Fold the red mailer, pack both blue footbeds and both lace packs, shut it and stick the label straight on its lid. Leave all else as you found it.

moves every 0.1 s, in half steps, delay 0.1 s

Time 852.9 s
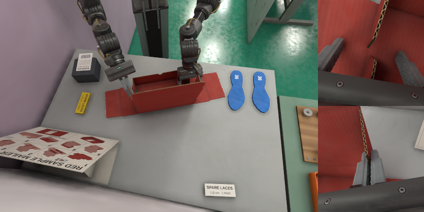C566 R463655331535550421408502461003e412645441 L529698357507589456402499481090e554645451

R495510530495500503500
R498508516
hold
hold
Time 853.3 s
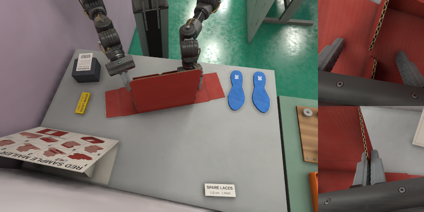C566 R462657337534547419408499461003e411644450 L529698357508589456402499481090e554645451

hold
R503502496 L505522493496500499500
L506514489
L507506483494502499500
L510498477492504499460
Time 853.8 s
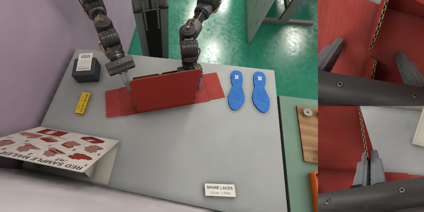C566 R462657337534547419408499461002e411644450 L530698357508589456402499482090e554645451

R504504499500498500500 L506498485494504499460
L503502492496500499460
L498502498496500499460
L498502500498500500460
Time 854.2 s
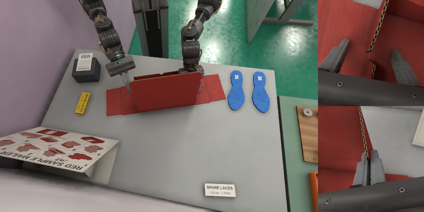C566 R462657336534547419408499461002e411644451 L530697354507588453401500484057e555644450

L500504500498500500460
L502504500498500500460
L502504500498500500460
L502504500500500500460
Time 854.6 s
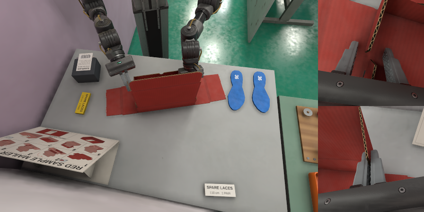C566 R462657336534547419408499461002e411644451 L530697354507588453401500484036e555644450

L500504500500500500471
hold
L500504500
hold
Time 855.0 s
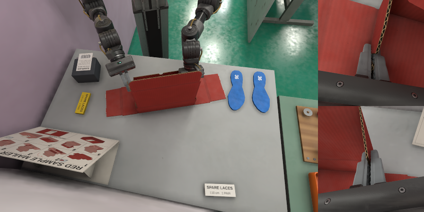C566 R462657336534547418408499461003e411644451 L531697355507588453401499484003e555644451

L498508498502498498500
L498512498506498499500
L498518498
L500524500
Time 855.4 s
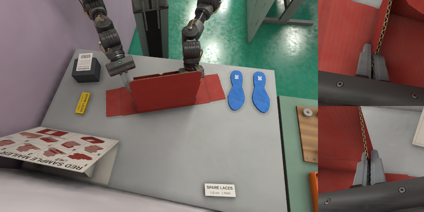C566 R462657336534547418408499461003e412644451 L531698354506589455401499485003e554644450

L500524500504496499500
L500524500502496498500
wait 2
R502500498502498500523
hold
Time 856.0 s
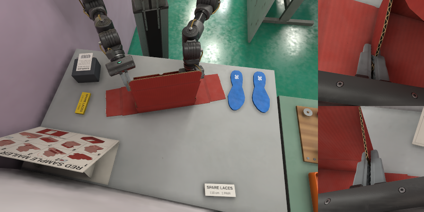C566 R462657337534547418408499461003e411644451 L531698355506590456401499485003e553644450

hold
hold
hold
hold
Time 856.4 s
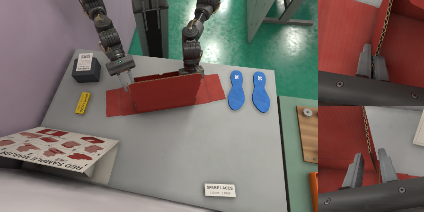C566 R462657337534547419408499461026e411644450 L530698354506590456401499485003e553644450

R490506515502500500500
R472508548504502499500
R458514562515504496503
R452520547527506494500
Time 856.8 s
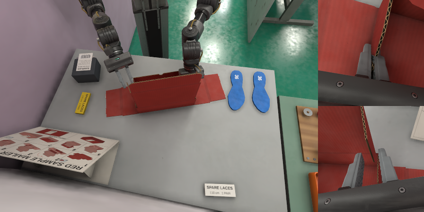C566 R459658344534549420408501461026e408643455 L530698354506590456401499485003e553644450

R451530527535508495508
R450538513537510497500 L500522498
R441552501536514505512
R430570491532516515500
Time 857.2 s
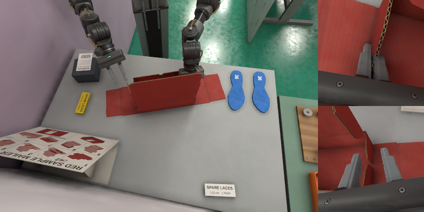C566 R448664350531565431406512469040e395641455 L530698354506590456401499485003e553644450

R434584482528514518525
R443592477526510516500
R456598473526506514540
R464600472525504510500
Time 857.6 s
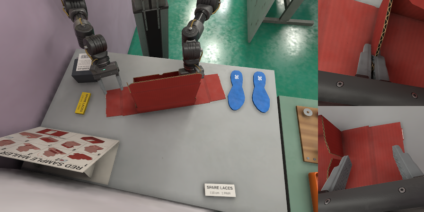C566 R434684346516582445402505480085e390640444 L530698354506590456401499485003e553644450

R475580476517502507500
R490542488510500503500
hold
hold
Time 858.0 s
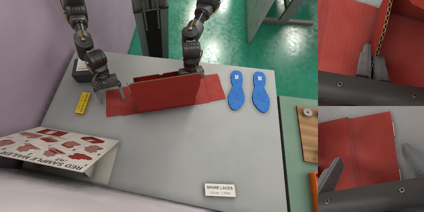C566 R431694344513587452402504481100e391641439 L530698354506590456401499485003e553644450

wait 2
R501502496
R501502494
R501504492
R501504492
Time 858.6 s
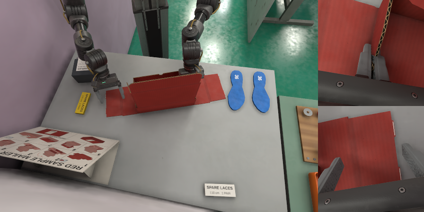C566 R431694343513587452402504481100e392641438 L530698354506590456401499485003e553644450

hold
hold
R502512498500502500500
R502520500500504500500
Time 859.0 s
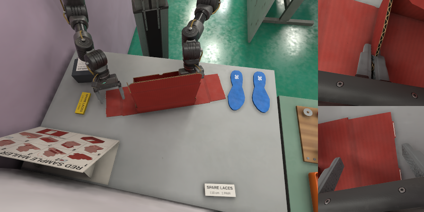C566 R431694343513587452402504481100e392641438 L530698354506590456401499485003e553644450

R502524500500504500500
R502518500
R502514500500502500500
R502510500
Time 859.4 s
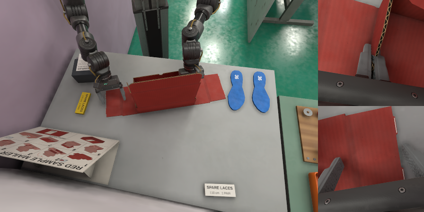C566 R431698344512586451402504483100e392641439 L530698354506590456401499485003e553644450

R506506499
R509504497
R510502498
R510502498
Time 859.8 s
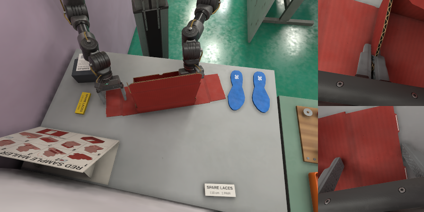C566 R432699344511586451401503484100e392641439 L530698354506590456401499485003e553644450

R509496497
R509488497500500498500
R510478498
R512472500
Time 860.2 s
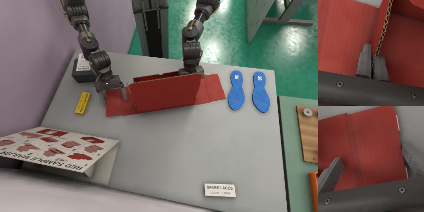C566 R433697344511586451401503485101e392641439 L530698354506590456401499485003e553644450

R518466501
R524460502
R534456501
R536462501
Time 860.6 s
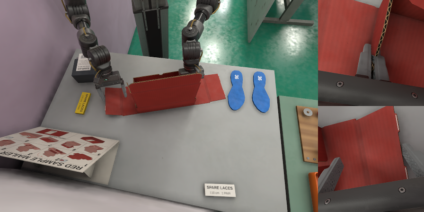C566 R435689345510586451401503485101e394641439 L530698354506590456401499485003e553644450

R514480498
R487504494
R469528491
R469546491
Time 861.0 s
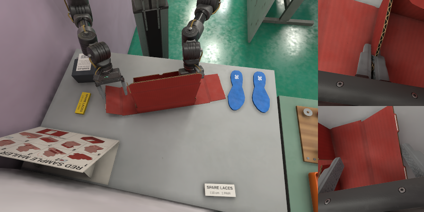C566 R435687344511586451401504484100e396642440 L530698354506590456401499485003e553644450

R475558494
R486558496
R505536497
R518510499500500500490
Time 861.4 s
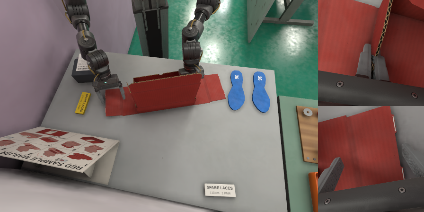C566 R431697344512586451401504484100e393641440 L530698354506590456401499485003e553644450

R518484499
R514468500500500500467
R522466501498498498500
R536476503494496497465
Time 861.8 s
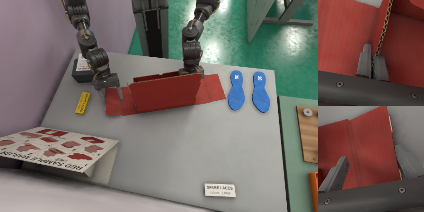C566 R431692344509586450401502486072e393641440 L531698354506590456401499485003e553644450

R544486505491496495500 L500522500
R542494502489496492465
R528498500487498494500 L500522500
R519504505486498496500 L498522500
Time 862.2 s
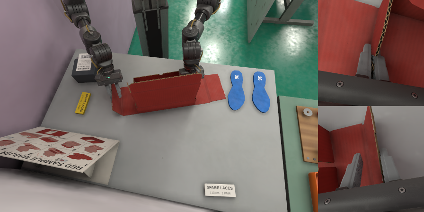C566 R438687344512581443401503484021e391641441 L531698354506590456401499485003e553644450

R511508506492500497479
L500522500
hold
hold
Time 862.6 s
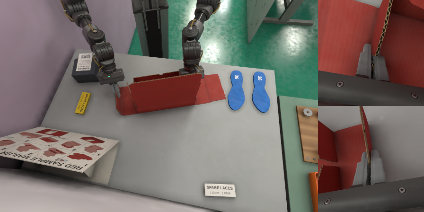C566 R439688345512579440401504485003e391641443 L531698354506590456401499485003e553644450

R508486499498496500500
R514456500494496499500
R532430503490496498500e497500495
R556418504486496498500e514504488
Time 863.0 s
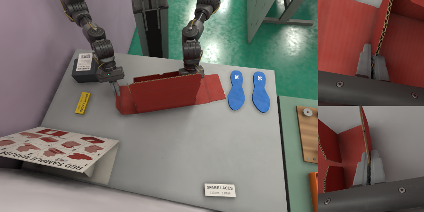C566 R440682345511579439401503485003e391641443 L531698354506589455401499485003e553644450

R580428506484496496500
R598448509485494494500
R587468511489494494500
R557490509
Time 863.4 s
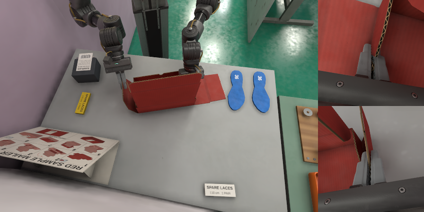C566 R453669347511573433401502486003e401643438 L530698354506590457401499485003e553644450

R524502504496494497500
hold
hold
hold
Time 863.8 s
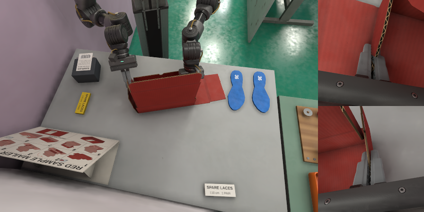C566 R457668347512573433401503485002e408644438 L530698354506590457401499485003e553644450

hold
R501502496500500500500
R501502496
hold
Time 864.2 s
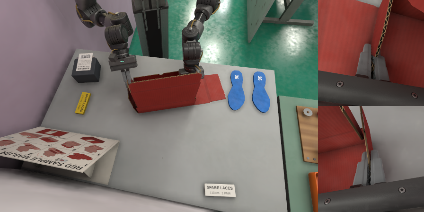C566 R457668347511573432401503486002e408644438 L530698354506590457401499485003e553644450

hold
hold
R501502496500500500500
hold
hold
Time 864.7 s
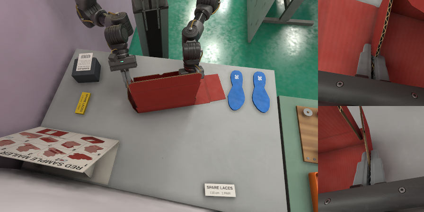C566 R457668347511573432401502486002e409644438 L530698354506590457401499485003e553644450

hold
R503502496500500498511
hold
hold
hold
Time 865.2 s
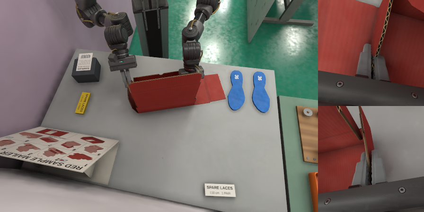C566 R457668347511573432401503487012e408644438 L530698354506590457401499485003e553644450

R496498497498498500500
R466484495494496501500
R432472492493500503496
R407472486495508505500
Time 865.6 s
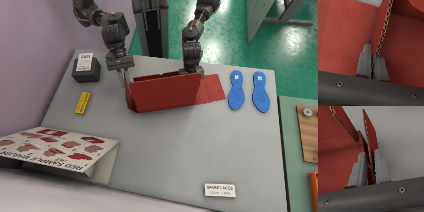C566 R452666347512571431401501485013e404644438 L530698354506590457401499485003e553644450

R394480482497516508489
R392504480501524508500
R398526480505530507500
R430552481506526499500
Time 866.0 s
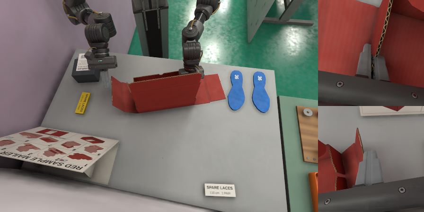C566 R431664344499571429400497498000e393641439 L530698354506590457401499485003e553644450

R468570485508516489500
R492576489509512481515
R509552495506512473500
R524524500503512468530e510504528
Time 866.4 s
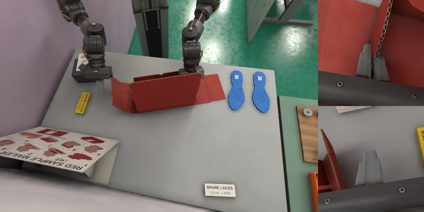C566 R424677341498575433401508512007e387639443 L530698354506590457401499485003e553644450

R532510503501514468500e516506525
R534510503501516466538e526506526
R549518511501522456500e543510539
R563522522500528449538
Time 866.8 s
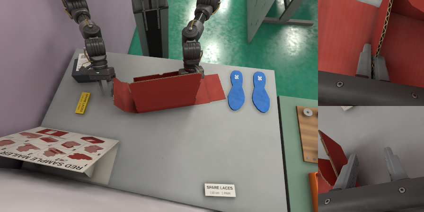C566 R432679343509574433409533524058e393641449 L530698354506590457401499485003e553644450

R572522529500528460500
R575512526502522474503
R580500516503508490500
R586492507501492506478
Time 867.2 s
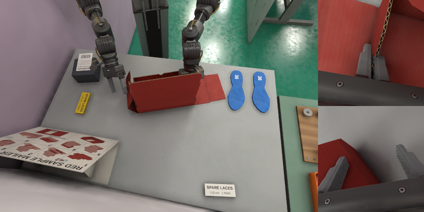C566 R444681347514571431423551537076e405643456 L530698354506590457401499485003e553645450

R595492502501476522500
R589502497501464536492
R572504495500454540500
R535514493500454542496
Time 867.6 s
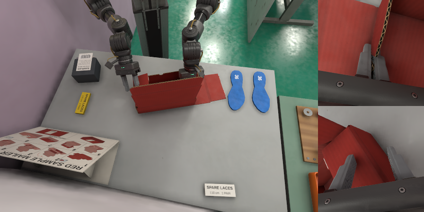C566 R461679348514572432411539523053e418644452 L531698355506590457401499485003e553645450

R513520496500456540500
R504526503500458538494
R499528504502464537500
R497534506507474535482
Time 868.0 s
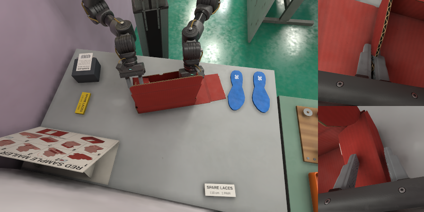C566 R465682348513575436401510492044e414645443 L531698355506590456401499484003e553644450

R492534497511486524500
R493536495515494510490
R491536493517498505490
R491534493518500503485
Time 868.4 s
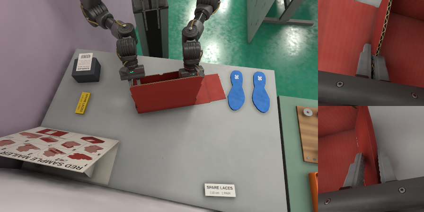C566 R462687348508580441401500487019e415645439 L531698355506590456401499485003e553645450

R491532493518500503500
R491536493516500502500
R493534493512500504500e503500494
hold
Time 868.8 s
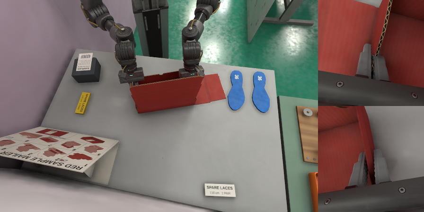C566 R461689347508586449401501486011e416645437 L531698355506590456401499485003e553644449

R495522493504500503496
hold
hold
hold
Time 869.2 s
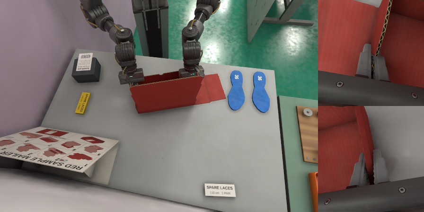C566 R461690347508586450401501486009e416645436 L531698355506590456401499484003e553644450

hold
hold
hold
R495524493504500503500 L498512498500498500523
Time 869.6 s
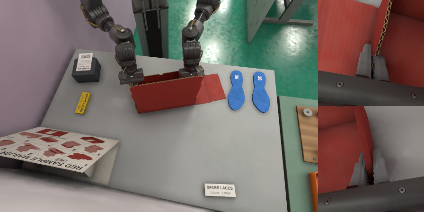C566 R461690347508586450401501486009e416645436 L531698355506590456401499484003e553644450

R497530491506500501500 L498502498
R497530491506500501500 L498500498
R497528493506500503503 L498494498498498500500
R497524495506502503497 L497458506488502502500
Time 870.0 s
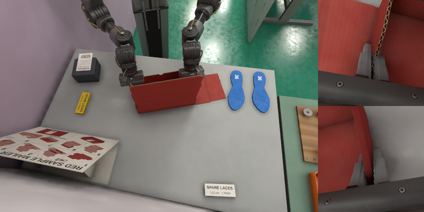C566 R461693346508587452401501485009e417645437 L531698355507590456401500484003e553644450

R497522495 L498420514475506504500
R499518496502502500495 L501402522469508505500
R502516500 L506402525469510505509
R500520500 L533430525479508507500e557490561
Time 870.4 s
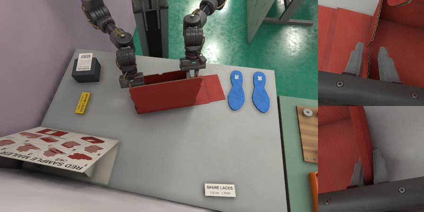C566 R461695346506588453401500486009e418645436 L530682358502581442401494489032e561644456

R500524500 L559462523489506508513e562484570
R500528500 L583492525498502502500e566480561
R500532500502500500504 L596514523505496495525e557480541
R502536500 L590538510511494492500
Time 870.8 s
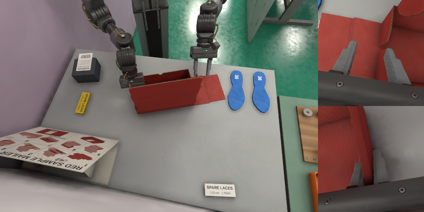C566 R461696346507589454401500486015e419645436 L546675365499578437401492492062e577640470

R497504493 L479496493500502502500
hold
hold
hold
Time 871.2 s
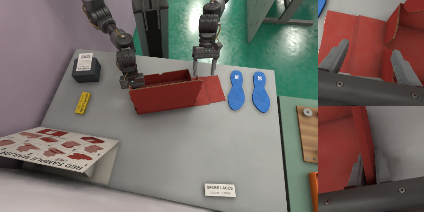C566 R461696345507589455401500486014e419645435 L543675364498578437401492492073e576640469

hold
R500504500 L500502498
L498502498
R500504500498500500493 L507502497500500498512
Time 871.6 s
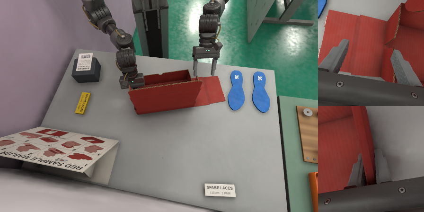C566 R461696345506589455401500487014e419645435 L543675364498578437401491492073e576640469

R498504500498500500493 L537512496501498494500
R500504500498500500495 L566524490503496490517
R500508500496500499500 L569546486511496494500
R500512500 L555562484516498498510
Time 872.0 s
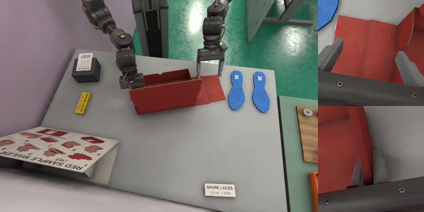C566 R461696345506589455401500487009e419645435 L552678362503579438401496491090e579640469

R498516498496500499500 L536576487520500503500
R498518498496502499500 L522576489518500503500
R498522498494502499500 L509550491512500504500
R498526498494502499510
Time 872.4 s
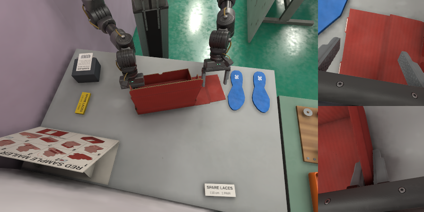C566 R461696345506589455401500486008e419645435 L559693360502586448401496490100e576641463

R496526497494502501504
hold
hold
hold
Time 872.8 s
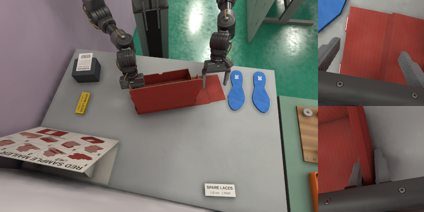C566 R461697345506589454401500487013e419645435 L559694360501586449401495490100e575641463

hold
hold
hold
hold
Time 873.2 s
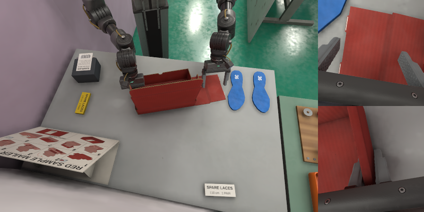C566 R461697345506589455401500487013e419645435 L559694360501586449401495490100e575641462

L500502498
L498502498
L496502497
hold
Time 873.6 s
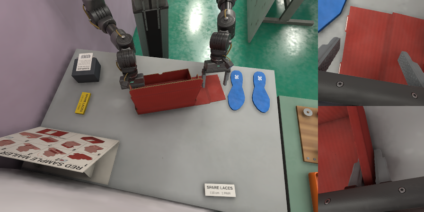C566 R461697345506589455401500487013e420645435 L559694360501586449401495490100e575641463

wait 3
R496522497
R496526497
R496528497
R496530497 L500502498
